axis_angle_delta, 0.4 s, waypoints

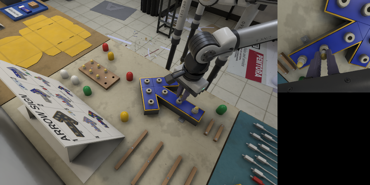R 601 130 83, 0 0 -100, -24 -97 0, 14. Base. Camera 977 205 548, -48 -36 -80, -64 77 4

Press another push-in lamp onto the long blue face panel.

position: 0.0 -0.1 -1.3; rotation: -0.05 -1.00 0.08 0.2; gripper: 0.7
